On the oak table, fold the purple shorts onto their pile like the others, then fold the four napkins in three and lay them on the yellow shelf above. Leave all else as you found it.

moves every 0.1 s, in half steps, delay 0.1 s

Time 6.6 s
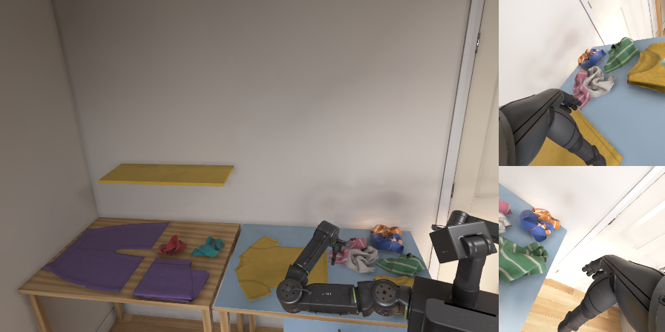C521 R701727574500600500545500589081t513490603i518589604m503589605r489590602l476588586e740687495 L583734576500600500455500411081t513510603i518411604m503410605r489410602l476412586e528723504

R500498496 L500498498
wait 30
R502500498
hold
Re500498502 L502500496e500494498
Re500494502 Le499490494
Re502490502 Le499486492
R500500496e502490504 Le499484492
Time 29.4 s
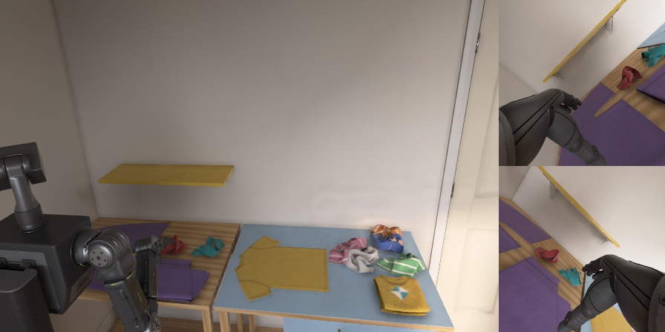C521 R401718572506594534515466593081t513490603i518589604m503590605r489590602l476588586e406722471 L313717590506594533484534407081t513510603i518411604m503410605r489410602l476412586e274722497

R486552422504488500500
R486558422504486500500
R485560426502486500500
R487562430502486500500
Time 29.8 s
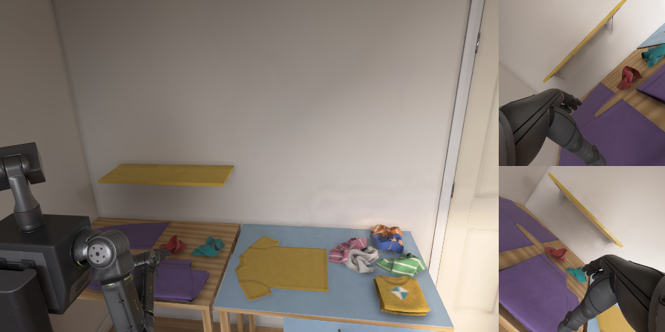C521 R399725561504593536510464593081t513490603i518589604m503590605r489590602l476588586e408718452 L313717589506594533484534407081t513510603i518411604m503410605r489410602l476412586e274722497

R486566434502488500500
R486568438504490500500
R486572440504492500500
R488574442504492500500
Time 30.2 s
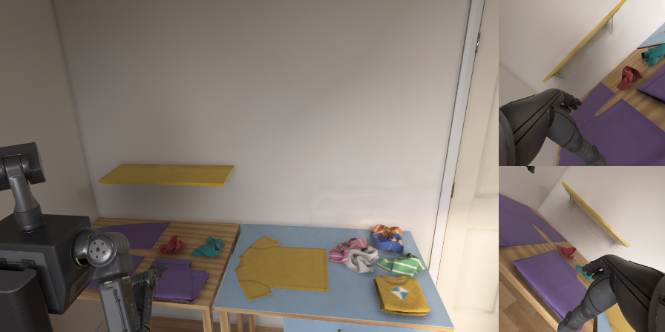C521 R396738548501592538501462592081t513490603i518589604m503590605r489590602l476588586e409711436 L313717590506594533484534407081t513510603i518411604m503410605r489410602l476412586e274722497

R487578444504490500500
R489582449502490500500
R489586451502490500500
R490584457502492500500
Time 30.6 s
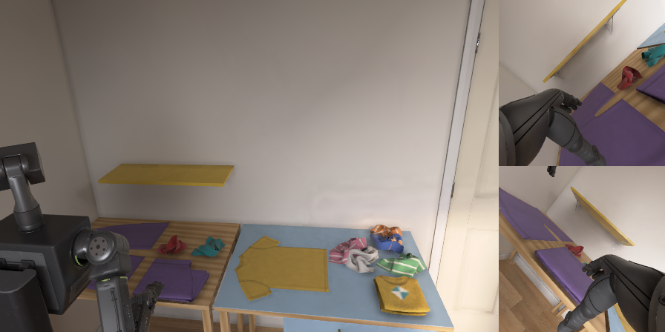C521 R394751538498591541496459591081t513490603i518589604m503590605r489590602l476588586e408706427 L313717589506594534484534407081t513510603i518411604m503410605r489410602l476412586e274722497

R491572465504494500500
R493558473502496500500
R494534483
R497516492500498500500
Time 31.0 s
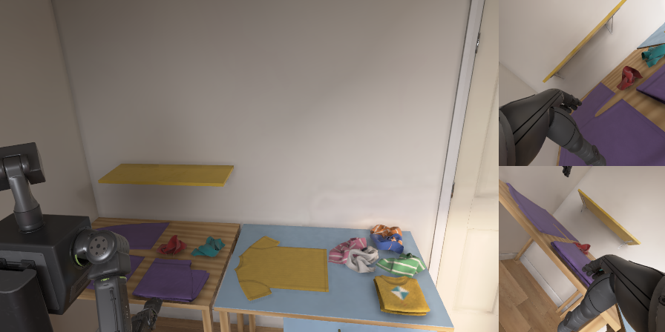C521 R393765532497591542493458590081t513490603i518589604m503590605r489590602l476588586e406705425 L313717589506594534484534407081t513510603i518411604m503410605r489410602l476412586e274722497

hold
hold
hold
hold
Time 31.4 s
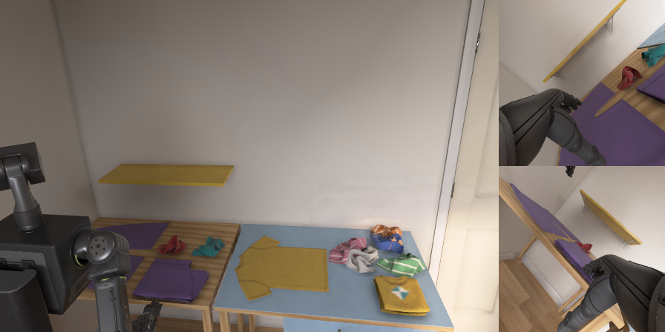C521 R392767531496591542492457590081t513490603i518589604m503590605r489590602l476588586e406705426 L313717589506594534484534407081t513510603i518411604m503410605r489410602l476412586e274722497

hold
R500500502
hold
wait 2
R498482504500502500500t500502501i500498501m500497500r500497500l500498501 L498500502t500498501i500502501m500503500r500503500l500502501
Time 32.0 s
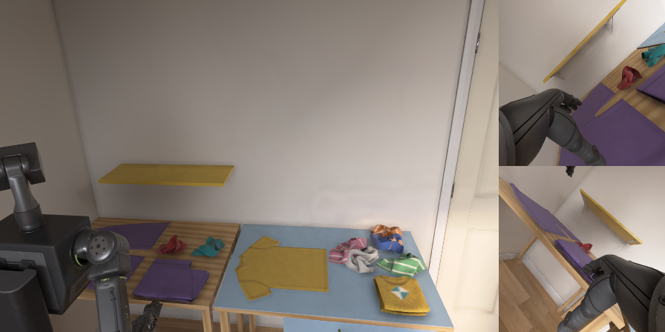C521 R392767531496591542492458590081t513490603i518589604m503590605r489590602l476588586e406705426 L313717589506594534484534407081t513510603i518411604m503410605r489410602l476412586e274722497

R495462508498504500500t500508501i500492501m500492500r500492500l500494503 L494500503500498500500t500492501i500508501m500508500r500508500l500506503
R491436513496508500500t500511501i500488501m500488500r500488500l500492504 L489500507498498500500t500489501i500512501m500512500r500512500l500508504
R488418519496512500500t500512500i500489500m500488500r500489500 L487500509498496500500t500488500i500511500m500512500r500512500
R487410527496514500500t500511501i500496501m500498500r500495500l501496502 L487502509498496500500t500489501i500504501m500502500r500505500l500504502
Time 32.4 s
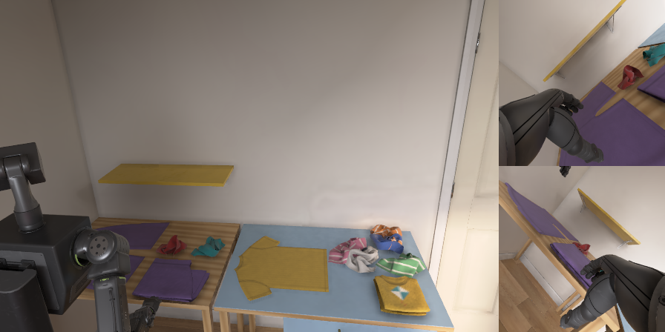C521 R391760533497591541495459591067t513499605i518578606m503580605r490580602l476581589e405704425 L312717590505594533485533407068t513501605i518422606m503420605r490420602l476419589e274721498

R489412531496514500500t500501500i500499500m500499500l501496502 L487502509498496500500t500499500i500501500m500501500l501504502
R488420535496512500500t500506500i500498500m500498500r500498500e482520522 L487502511496496500500t500494500i500502500m500502500r500501500
R488428539496512500500t501519498i500490499m500493499l500498501e491526533 L487502511496496502500t501482498i500510499m500507499
R488438541496512502500t500499500i500499500m500498500e500532544 L487502511496496502500t500501500i500501500m500502500
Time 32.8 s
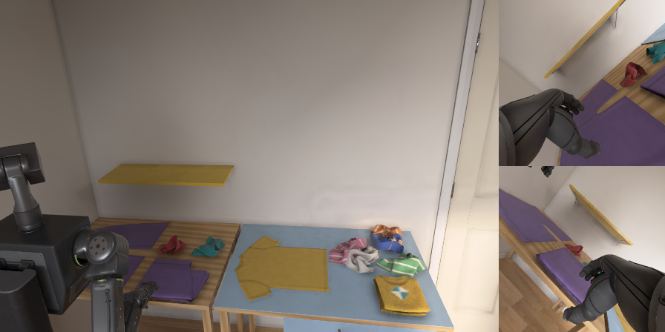C521 R389745538501592538502462592055t513507605i518574606m503576605r490576602l477577591e399706426 L309717592505595531487532406055t513493605i518426606m503424605r490424602l477423591e274721499

R488446545496510502500e507536555 L487502511498496502500r500501500
R489454549496508502500i500504500e521540568 L487500511498496500500i500496500
R489456553496506500500e518542578 L487500511498496500500
R490458559496506500500e513542588 L487500511498494500500
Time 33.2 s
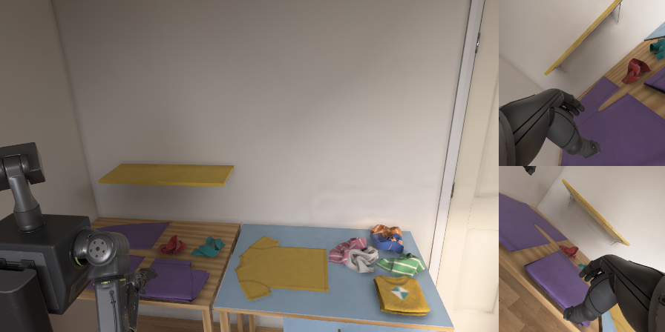C521 R387736545502593536508464593056t513506605i518574606m503574605r490575602l477576591e400712435 L307718594504595530489530405056t513494605i518426606m503426605r490425602l477424591e274721501

R488460563494506501500e514538600 L487502511
R489462567494506501500e517532608 L487502509498496500500
R489462571494506501500e523526617 L487502509498496500500
R490464577496506502500e508522619 L487500509496496500500
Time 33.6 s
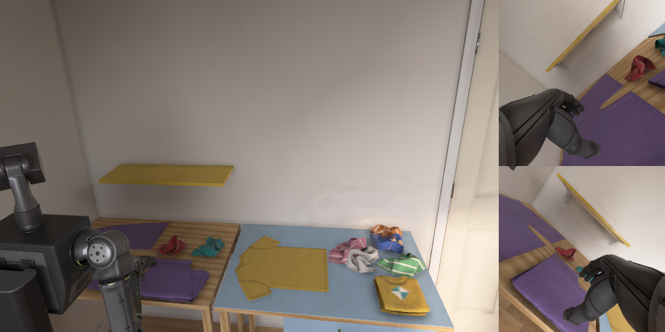C521 R385729558504595532512468594057t513504605i518574606m503575605r490575602l477576591e402719452 L305718596503596529492529405057t513496605i518426606m503426605r490425602l477424591e274721503

R490466581496506502500e492516618 L487500509496496502500
R491470588496506502500 L485500511498496502500
R491472590496506500500 L485500509498496500500
R491476596496506500500 L485502509498496500500
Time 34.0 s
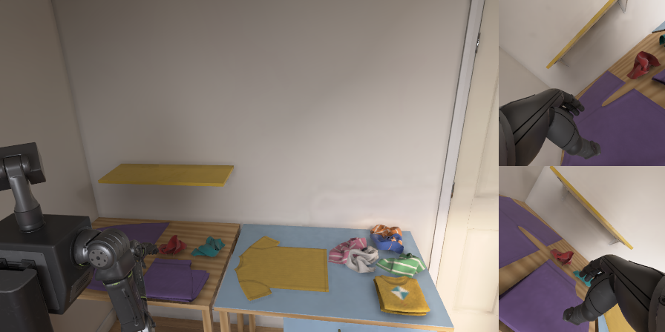C521 R384724571504596529515471594057t513504605i518574606m503575605r490575602l477576591e402722473 L303719598502596527494527404057t513496605i518426606m503426605r490425602l477424591e273720505

R490478598496506502500 L487502509498496500500
R490482603496506502500 L487502509498494502500
R490486603496506502500 L487500509
R491492590496506500500 L489500507498496500500
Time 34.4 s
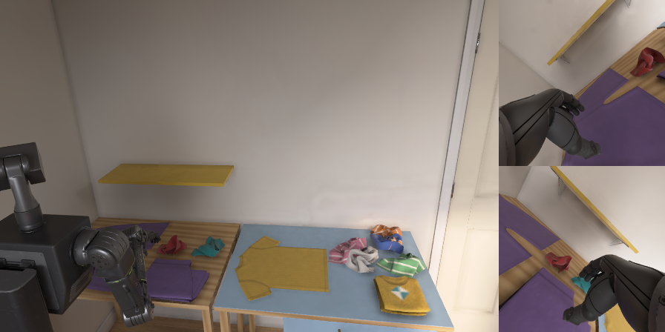C521 R382720591505597525519474595057t513504605i518574606m503575605r490575602l477576591e397720493 L300719600501597525497525403057t513496605i518426606m503426605r490425602l477424591e273720506

R495494570 L491500505498498500500
R498496540500502500500
hold
hold
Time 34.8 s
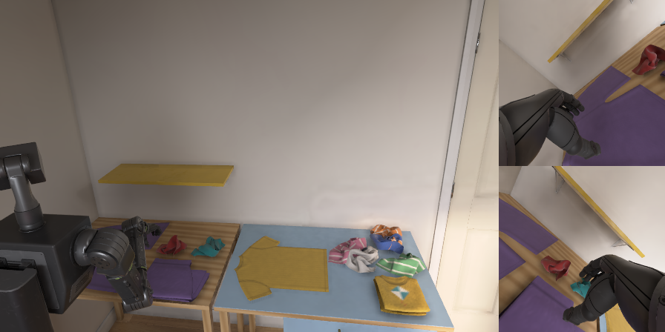C521 R380719602506597523521477595057t513504605i518574606m503575605r490575602l477576591e393716505 L298720602501597524498524403057t513496605i518426606m503426605r490425602l477424591e273720507

R502500498
hold
hold
R500508498e504506502 L500506498e502508502
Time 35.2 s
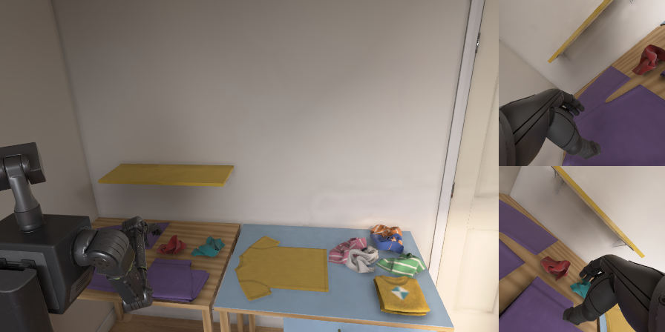C521 R381719603505597523522476595057t513504605i518574606m503575605r490575602l477576591e393716506 L298719601501597524498524403057t513496605i518426606m503426605r490425602l477424591e273720507

R500522496e504522502 L500520498e502522502
R500538496e502538502 L500538498e502538502
R502554498e500548498 L502554498e500548498
R502560498e500552498 L502560498e500552496
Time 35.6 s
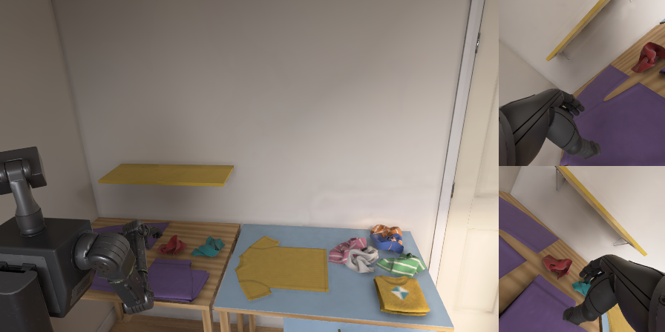C521 R380724603505597523522476595057t513504605i518574606m503575605r490575602l477576591e393719506 L298724601501597524498524403057t513496605i518426606m503426605r490425602l477424591e273723507

R500558498e500552498 L500558498e500552496
R500552498e500550500 L500552498e500552500
R500550498e500550502 L500550498e500550502
R500548498e500550502 L500548498e500550502
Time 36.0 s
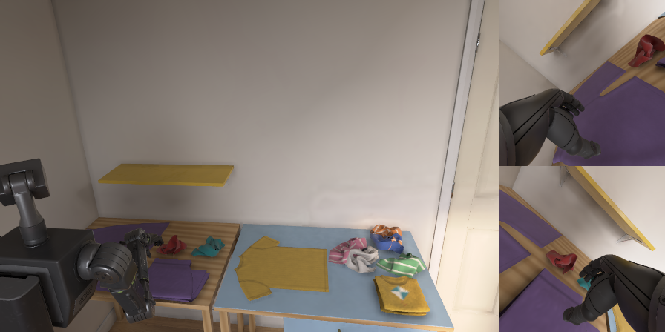C521 R380733603505597523522476595057t513504605i518574606m503575605r490575602l477576591e393728505 L298733602501597524498524403057t513496605i518426606m503426605r490425602l477424591e273732507

R502548498e500550502 L500548498e502550502
R502546498e500550502 L500546498e502550502
R500540498e501548506 L502540496e501550506
R500526498e501538508 L502526496e501540508
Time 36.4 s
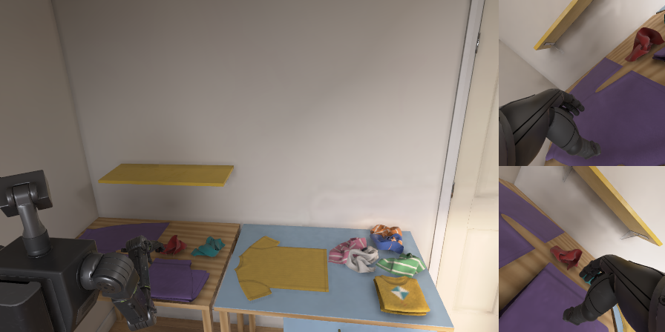C521 R381742603505597523522476595057t513504605i518574606m503575605r490575602l477576591e393737505 L298742602501597524498524403057t513496605i518426606m503426605r490425602l477424591e273741507

Le499522508
L500500498
hold
hold
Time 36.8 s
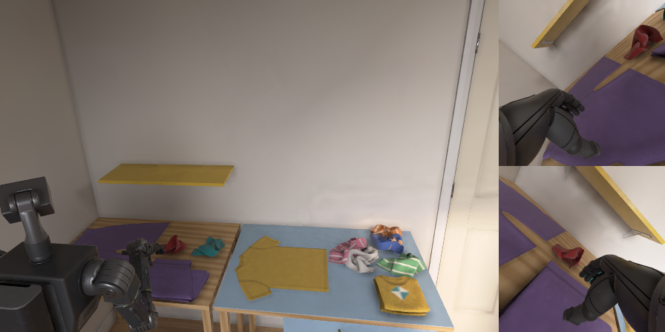C521 R381746603505597523522476595057t513504605i518574606m503575605r490575602l477576591e393742506 L298746601501597524498524403057t513496605i518426606m503426605r490425602l477424591e273746508

hold
hold
B502501500
B508503501
B516506501
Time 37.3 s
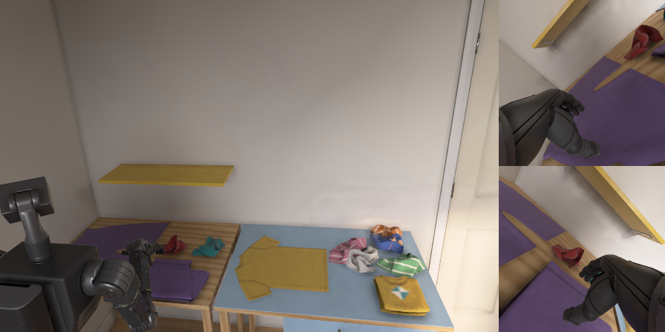C521 R380745603505597524522476595057t513504605i518574606m503575605r490575602l477576591e393742506 L298745602501597524498524403057t513496605i518426606m503426605r490425602l477424591e273746508

B525509502
B532511503
B539513503
B545515503
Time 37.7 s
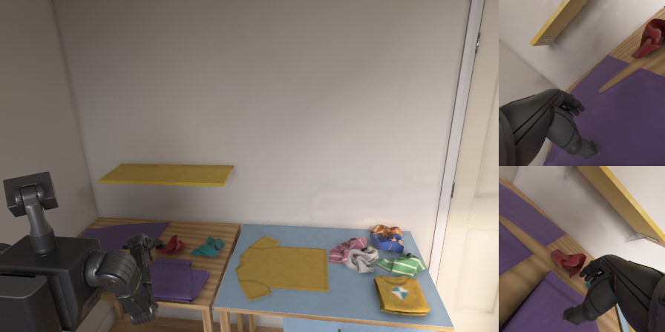C521 R377746616505597524521476595057t513504605i518574606m503575605r490575602l477576591e391742517 L295746614500597524499524403057t513496605i518426606m503426605r490425602l477424591e271746518

B550518504
B554519505
B557520505
B559521505
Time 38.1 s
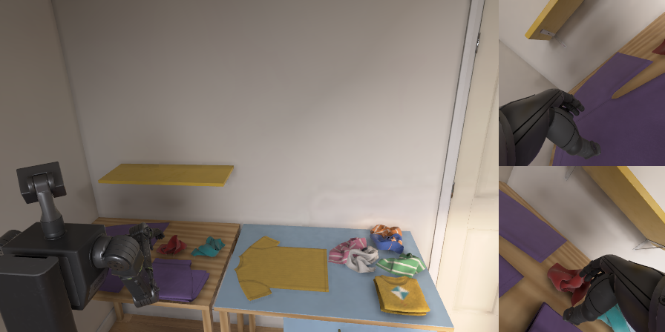C521 R372746640505597524520476595057t513504605i518574606m503575605r490575602l477576591e387742540 L289746637500597524500524403057t513496605i518426606m503426605r490425602l477424591e267746539

B560521504
R500498496 B560520504
B558520505
B555520505
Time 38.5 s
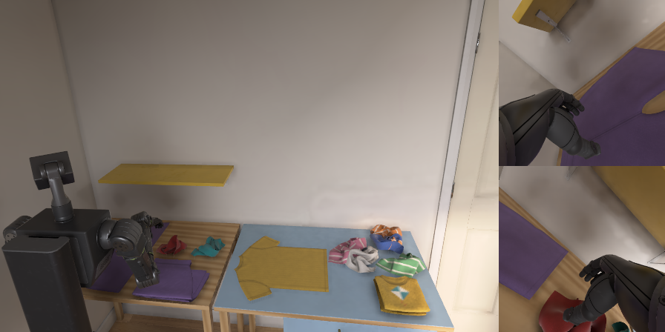C521 R365746668505597523518476595057t513504605i518574606m503575605r490575602l477576591e382742567 L283746663500597524501524403057t513496605i518426606m503426605r490425602l477424591e261746565

B552518504
B547516504
B541514503
L502498496 B535512503
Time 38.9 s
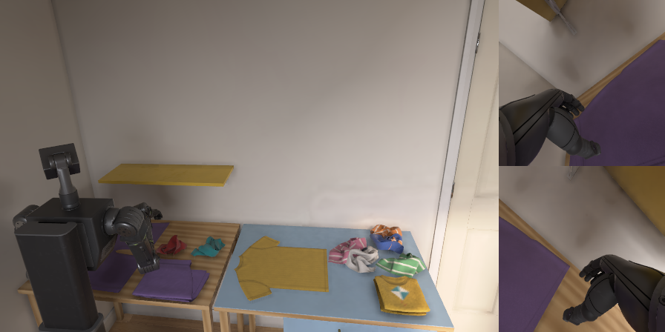C521 R359746688504597523517476596057t513504605i518574606m503575605r490575602l477576591e376742592 L277746683500597524502524403057t513496605i518426606m503426605r490425602l477424591e256746588

B528510502
B520507501
B511504501
hold
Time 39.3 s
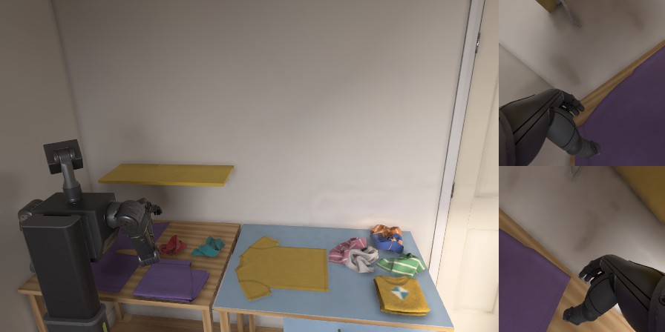C521 R355746702504597523517476596057t513504605i518574606m503575605r490575602l477576591e373742605 L273746697500597524503524403057t513496605i518426606m503426605r490425602l477424591e253746600

hold
hold
hold
hold
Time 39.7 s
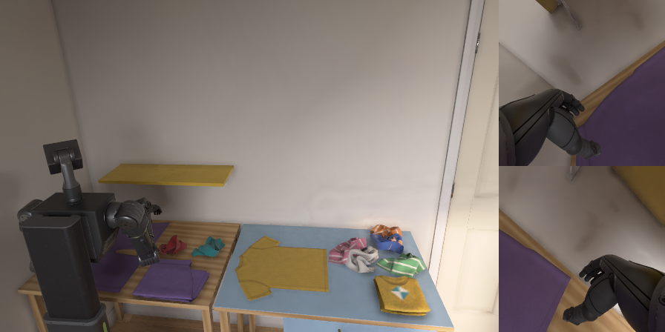C521 R355745702504597524517476596057t513504605i518574606m503575605r490575602l477576591e373742606 L273745696499597524503524403057t513496605i518426606m503426605r490425602l477424591e253746601

hold
hold
hold
hold
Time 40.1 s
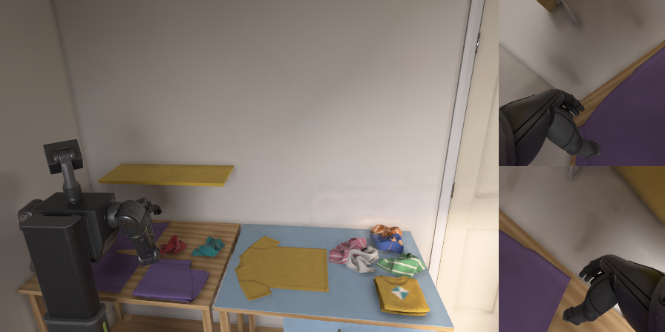C521 R355746702504597524517476596057t513504605i518574606m503575605r490575602l477576591e373742606 L273746696499597524503524403057t513496605i518426606m503426605r490425602l477424591e253746601

hold
R503502514498500500500 L489502511498500500500
R505506531496500502500 L477504526496498500500
R507516551492500501500e505474549 L463512545492496499500
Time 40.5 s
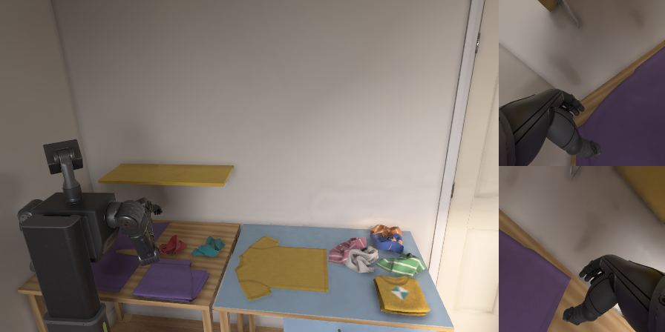C521 R355746704504597523517477596057t513504605i518574606m503575605r490575602l477576591e373742607 L272746697499597523503523403057t513496605i518426606m503426605r490425602l477424591e252746602

R510522563488500503500e520464562 L454520558488496499500
R511530569486500503500e526456567 L450526561486496499500
R512534565486500503500e532452567 L452532560486496501500
R510538559488500503500e528452561 L459536552488496501500
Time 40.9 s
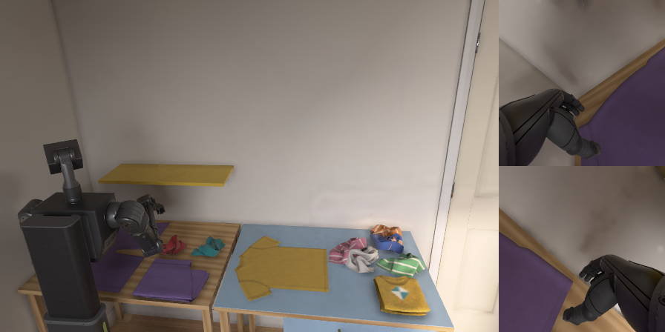C521 R357751715503599515517485597057t513504605i518574606m503575605r490575602l477576591e375736616 L264750707500599516505516401057t513496605i518426606m503426605r490425602l477424591e250743610

R511540553488500503500e521452556 L463540547488496501500
R509544547488500503500e505456549 L470544541488496501500
R508548541488500503500e492458543 L476548536488496499500
R507556533490500503500 L483558530488496499500
